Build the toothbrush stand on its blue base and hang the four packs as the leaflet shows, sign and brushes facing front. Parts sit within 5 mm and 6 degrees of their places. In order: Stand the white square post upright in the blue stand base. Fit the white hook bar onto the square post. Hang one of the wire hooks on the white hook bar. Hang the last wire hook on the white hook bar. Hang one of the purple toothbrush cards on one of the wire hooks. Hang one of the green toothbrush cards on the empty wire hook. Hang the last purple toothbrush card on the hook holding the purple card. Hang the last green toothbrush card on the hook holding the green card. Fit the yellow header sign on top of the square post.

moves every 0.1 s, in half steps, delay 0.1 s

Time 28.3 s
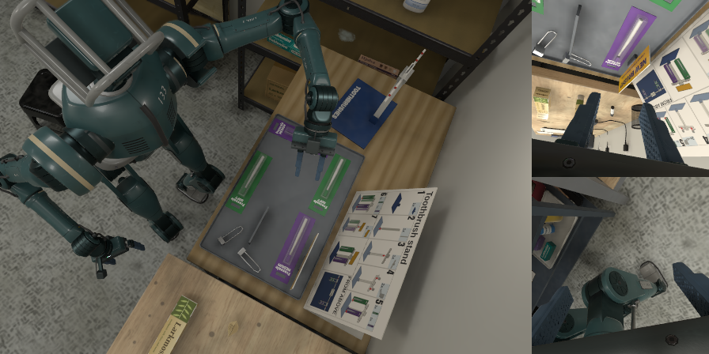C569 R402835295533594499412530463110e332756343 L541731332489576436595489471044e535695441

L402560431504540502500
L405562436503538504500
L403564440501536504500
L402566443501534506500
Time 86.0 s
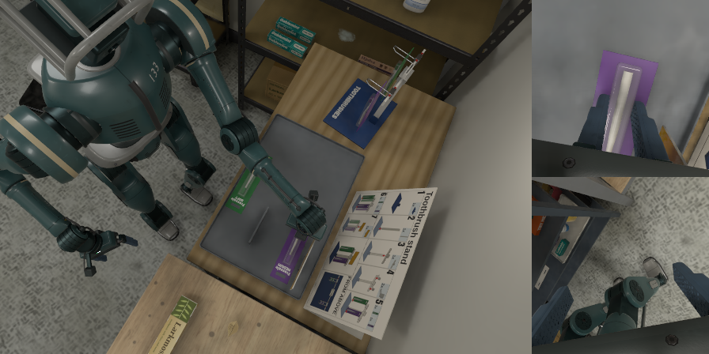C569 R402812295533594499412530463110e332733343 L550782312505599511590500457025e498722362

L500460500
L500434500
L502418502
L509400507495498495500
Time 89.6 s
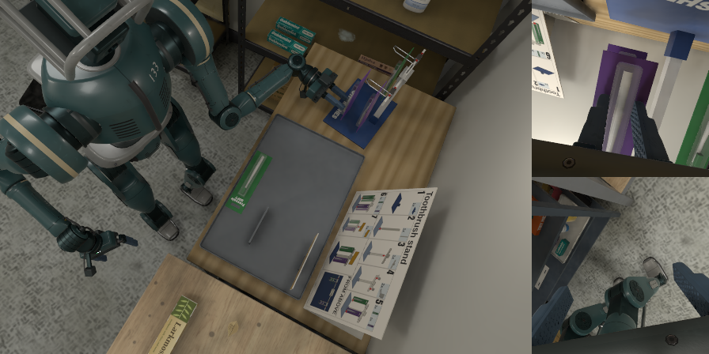C569 R402812295533594499412530463110e332732343 L588758412579512440561500580025e487754397

L525504481499500496500
L522504483
L520502484498500498500
L518502488
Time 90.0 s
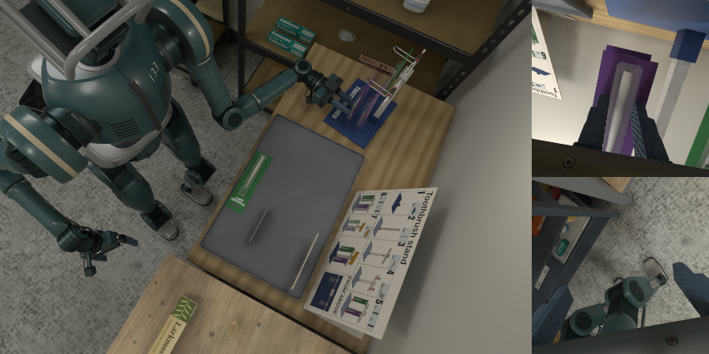C569 R402812295533594499412530463110e332732343 L593759408579509440561499579025e489753396

L515502490
L507504495
L502504498
hold
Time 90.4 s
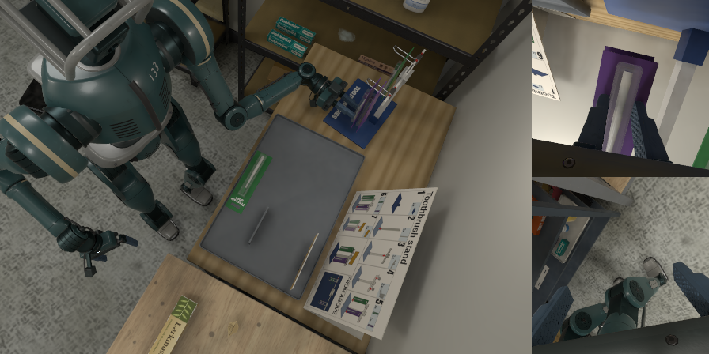C569 R402812295533594499412530463110e332732343 L596759406579508440561499579025e490752396

hold
hold
L498498500
L498498502
L498500502
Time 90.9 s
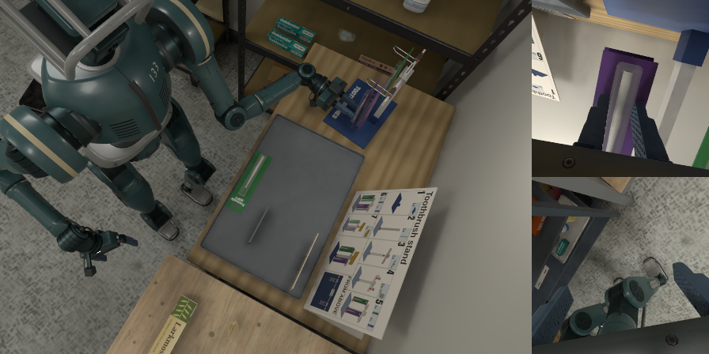C569 R402812295533594499412530463110e332732343 L596759406579508440561499579025e490752396

L498500502
hold
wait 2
L500500500500500500515
hold
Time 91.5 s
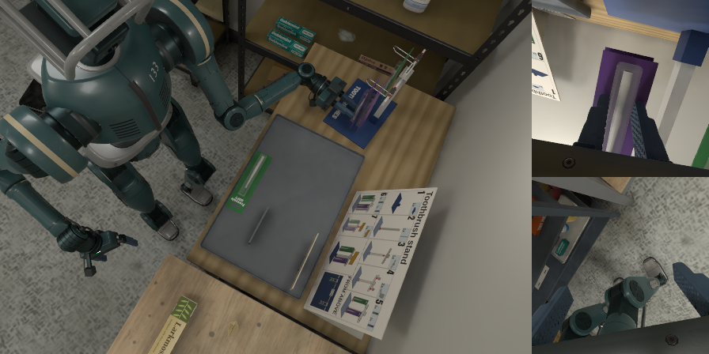C569 R402812295533594499412530463110e332732343 L595759406579508440561499579025e490753396

hold
hold
hold
hold
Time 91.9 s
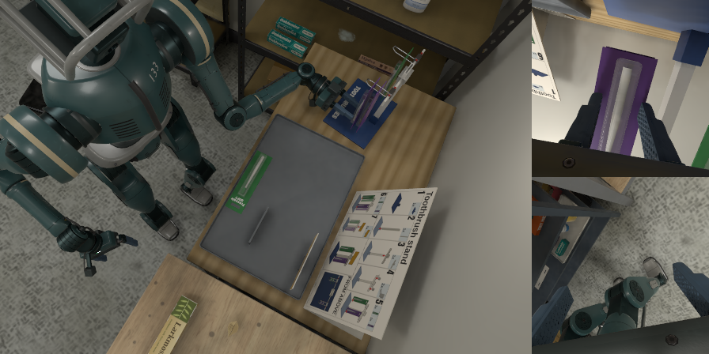C569 R402812295533594499412530463110e332732343 L595759406579508440561499579040e490753396

R508496503500500500460 L491500505
R525486507500500500460 L478502515
R547474512500500500460 L462504528503502504500
R564464518500500500460 L449506536511504511500
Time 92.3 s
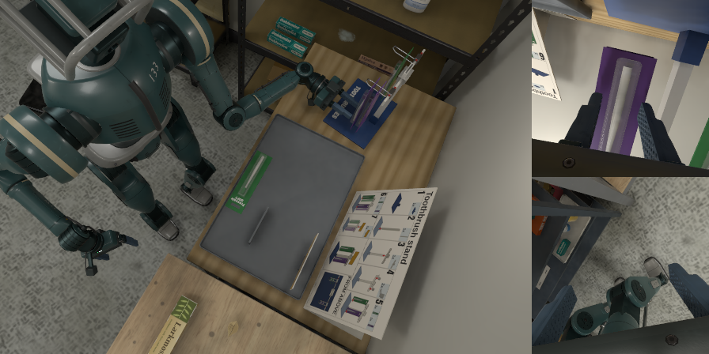C569 R406810296533594499412530463092e334735344 L592759408579509439561499579040e487754397

R582454524498500498462 L439510539524508521500e477518525
R597442530500498498500 L429512537536516533500e479518540
R608434536499488488500 L423512535543522540500
R616428539495472473500 L418510530547526540500
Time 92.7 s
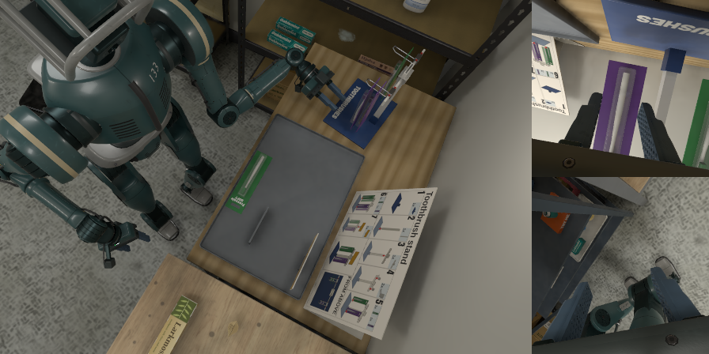C569 R425799302535594499414532461056e344744344 L578761417570535438567495574040e482758406

R616428543493458463500 L410508523546528538500e478516582
R615426547493450459500 L407506517544532538500e466514609
R613428548489448458500 L402506512544538536500e459504632
R607430550487446460500 L399504506542544531500e459490638
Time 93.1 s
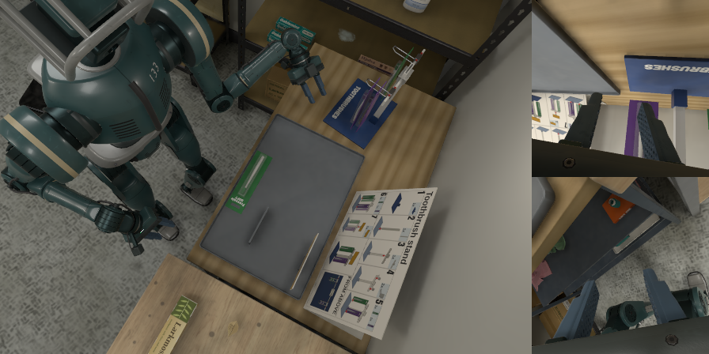C569 R449783311557582509441548436050e350750335 L559763421542571444583494556040e476760427

R602432553485442462500 L393506499539548527500e457476634
R596436552482442464500 L390510492535550523500e458464628
R596438556480440465500 L385518486534554516500e452452627
R592442558478440469500 L386530480531558510500e448436627
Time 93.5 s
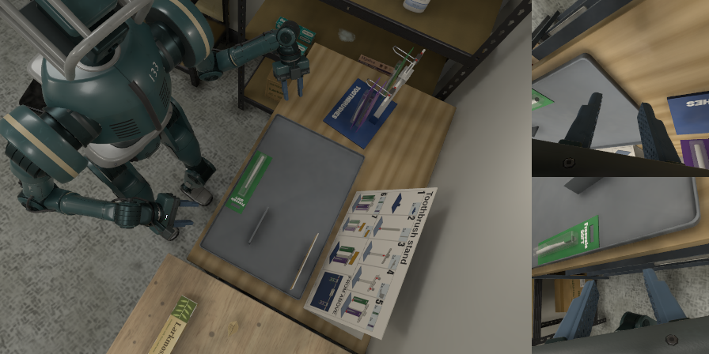C569 R471769322570567526486548414050e365757320 L537764421511591459597499523040e466753455

R589446559475438471500 L390548476526560499500e443432602
R587452563475438473500 L402570476524560489500e434450562
R588458569477438477500e630502458 L418590478521556478500e423462535
R587464577476438479500e639490469 L437602484518552470500
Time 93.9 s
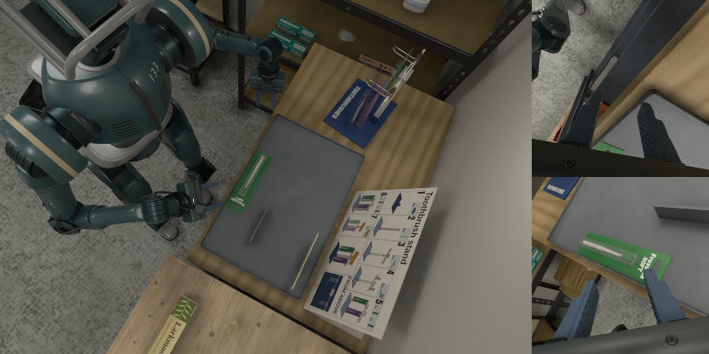C569 R490758335566559546535530411050e390759308 L515777416501597477598495480040e452742470

R584482583476436481500e634480478 L452608494515544462500
R582508589476434483500e626472492 L462612501514538455500
R567534581480440485500 L461604505513528463500
R539558555485450488500 L461584507507514479500
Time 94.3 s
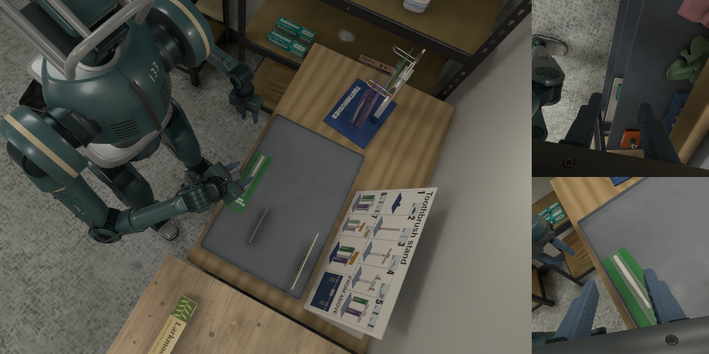C569 R507756353548562562575508434050e416754305 L504800415522596485582473449040e433735471

R518566532489462491500 L465564510
R506556513493476495500 L471542508
R501536504496488498500 L481524506500500500500
L492510503
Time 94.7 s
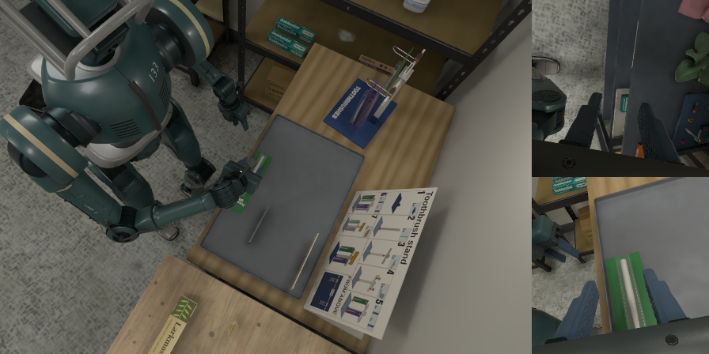C569 R511768359535565568589500454050e421752305 L497812417528595486578469446040e427733468

hold
hold
R506512503502502500497
R509526505
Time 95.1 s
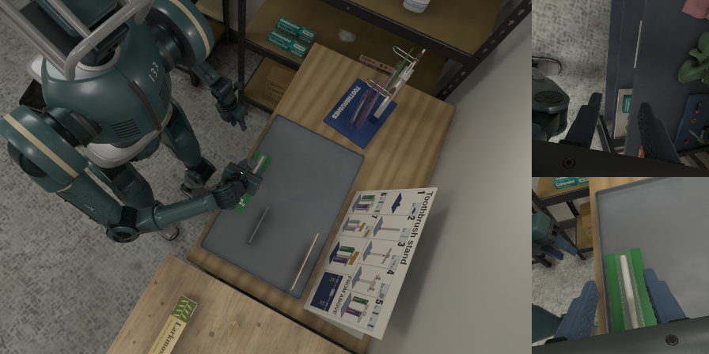C569 R511769359535564568589499455050e420752306 L497813417528595486578469446040e427733468

R509542507502500500497
R507550505e498508518
R504542502500500502497
R502526502
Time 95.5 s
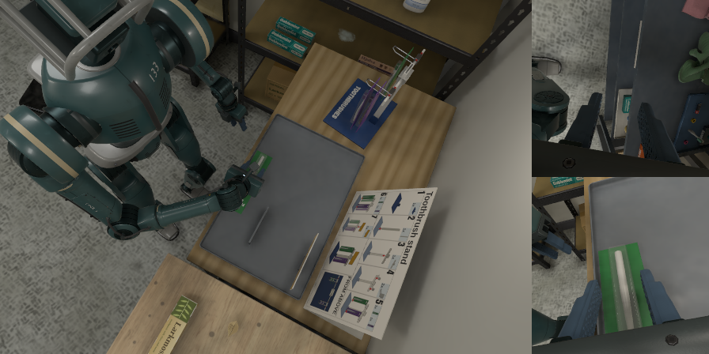C569 R513778360535564569589500454041e420753309 L497813417528595486578469446040e427733468

R502510500500502500497
R500504500
R500500500500500500497
hold
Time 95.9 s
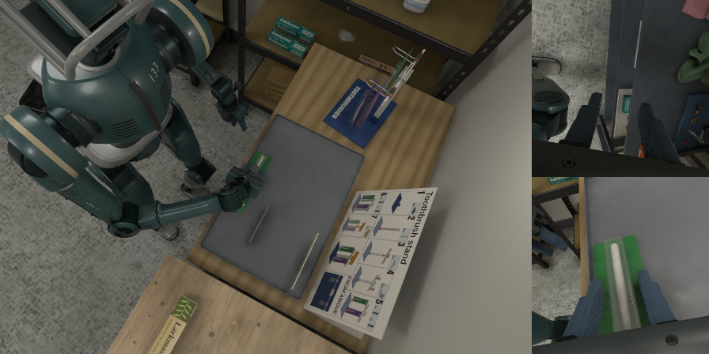C569 R513780361535564568589501454035e420753309 L497813417528595486578469446040e427733468

R500500500500500500497
hold
R498500500500500500497
hold
